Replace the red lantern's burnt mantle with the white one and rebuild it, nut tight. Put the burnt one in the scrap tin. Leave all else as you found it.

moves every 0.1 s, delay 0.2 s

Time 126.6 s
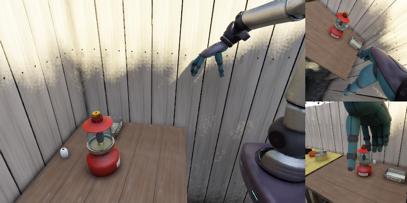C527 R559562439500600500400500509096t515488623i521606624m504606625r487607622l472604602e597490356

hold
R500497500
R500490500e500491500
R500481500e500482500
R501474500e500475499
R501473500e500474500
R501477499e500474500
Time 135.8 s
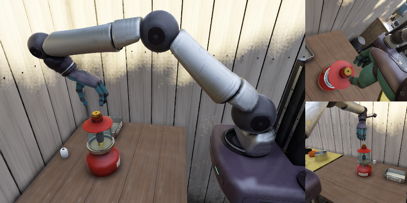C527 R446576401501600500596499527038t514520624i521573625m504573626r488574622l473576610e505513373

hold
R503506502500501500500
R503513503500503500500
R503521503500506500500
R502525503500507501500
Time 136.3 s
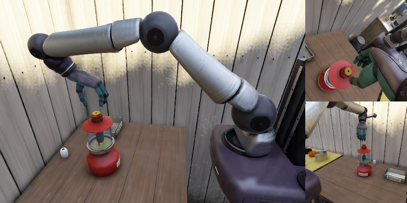C527 R446578401501600500597499526038t514520624i521573625m504573626r488574622l473576610e505513373

R502525502500506501500
R502520501500505500500t501507500i500495500m500494500r500494500l500496500
R502513500500505500500t501512500i500489500m500488500r500488500l500490500
R502507500500505500500t500506500i500494500m500495500r500494500l500494500
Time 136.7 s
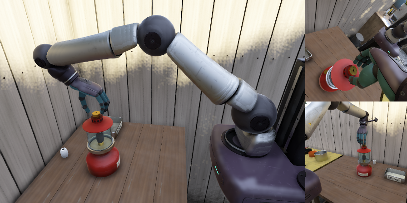C527 R446587402500600500598500518032t515523624i521571625m504570626r488571622l473574610e503515374

Rt500507498i500497499m500499499r500496500l500495500
Rt501517494i500493497m500497497
Rt503528489i499488496m500493497
Ri499487496m500492497
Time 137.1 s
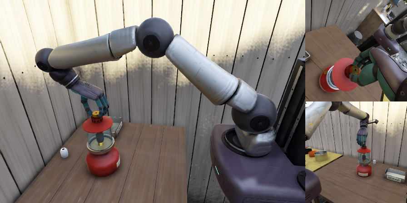C527 R446588402500600501599500514023t515529624i521567625m504568625r488565622l472567610e502517375

Rt503526490i499485496m501491497r500498500l500498500
R502500500
R502500500499494500500t503528489i499484495m501490497
R501500500499483500500t503531487i499482494m500488496r500498500l500498500
R501500499500467500500m500489497
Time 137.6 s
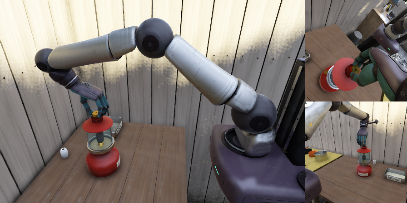C527 R446588402500600500599500515021t516531623i521566625m504567625r488563622l472565610e502516375

R501500499500452500500e519473484
R501500498500442500500
R501500498500437500500
R501500498500435500500
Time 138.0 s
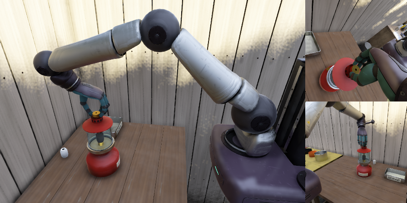C527 R446588402500600500580500560020t518531623i520566625m503567625r488561622l472563610e508508370

R502500499500434500500t500530487e544462497
R502500499500434500500
R502500499500434501500
R503500499500434501500
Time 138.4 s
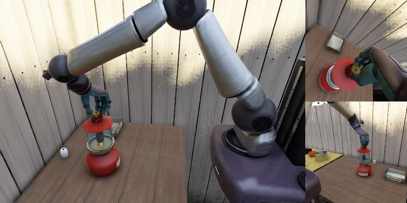C527 R446588401501600500506500600020t518531624i520566625m503567625r488561622l472563610e523495368

R503500500500435501500t499530487i500482494m501489496
R503500500500438501500
R503500500500442501500e532489527
R503500501500446501500
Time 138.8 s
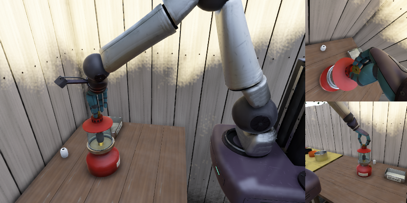C527 R447588400501600499442501582020t517531624i522565625m503567625r488561622l472563610e538487372

R503500502500452501500
R503501502500456501500
R502501502500459501500
R502501502500458501500e522526580
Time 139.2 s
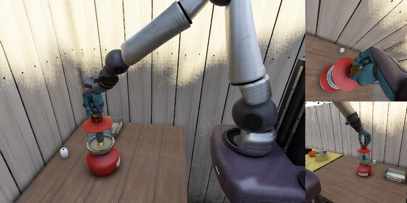C527 R447589400501600500406501535020t516531623i522565625m503567625r488561622l472563610e546486386

R502501503499454500500
R501500503499450500500
R501499504499444501500
R501499504498439501500
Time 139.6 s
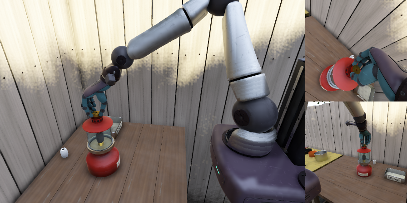C527 R448589400502600501402502482019t515531623i522564625m503567625r488561622l472563610e552497414

R501499504498436501500
R500500504498435501500
R499500504499435501500
R499500503499435500500
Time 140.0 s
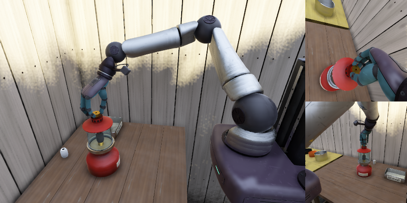C527 R448588401500600501440501420020t516531623i522565625m503567625r488561622l472563610e548523437

R499500502500435500500
R499500502500434499500e435530474
R499500501500434499500
R498500501500438499500
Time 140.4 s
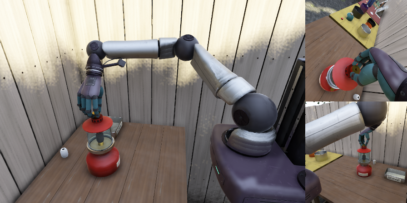C527 R448588402499600500513501401020t516532623i522565625m503567625r488561622l472563610e529537434

R499501500500450499500e457494459
R500501499500463499500e470472456
R500500499500477499500e481469462
R500499499501488500500
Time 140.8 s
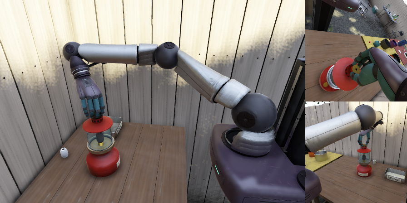C527 R447588402500600500572500430019t516532623i522565625m503567625r488561622l472563610e513536421

hold
R501500499
Rt499529487m502487495
hold
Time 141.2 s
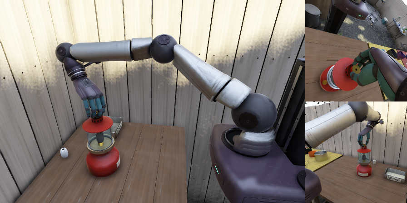C527 R447588402500600500576500435019t516532623i522565625m503568625r488561622l472563610e511531415

R501500499500501500500t499521492i498488496m501491497
R501500499500505500500t500506498i499497499m500497499
R501500499500513500500t501499500i500501500m499501500r500501500l500501500
R501500499500531500500t501497500i500503500m499503500r500504500l500504500
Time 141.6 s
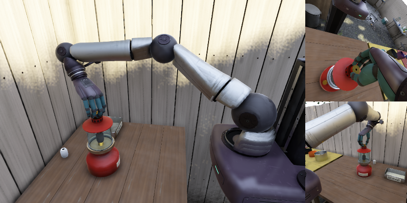C527 R447588402500600500574500433022t515530623i522566625m504568625r488561622l472563610e511531415

R502500499500548501500t501494500i500505500m500505500r500507500l500507500
R503499499500560501500t500490500i499508500m500507500r500511500l501510500
R503498499499565500500t500492501i499507500m501503500r500509500l500509500
R503498498499566500500t500496501i499502500m501500500
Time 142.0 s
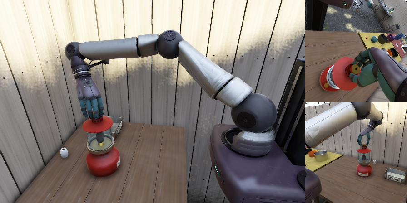C527 R447589402500600501527501404037t516522624i522573625m503575625r488571622l473572610e521526422

R502499498499567500500
R502499498500566501500
R502499498500566501500
R501499498500566501500
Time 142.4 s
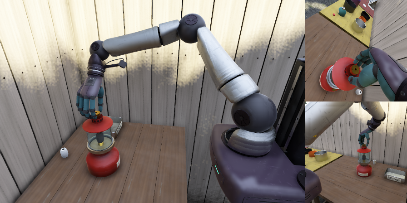C527 R448588401501600500451501413038t515520624i521574625m504574625r487574622l472576610e539511424

R501500498500565501500
R500500499500560501500
R501499499500554501500
R500498499501548501500
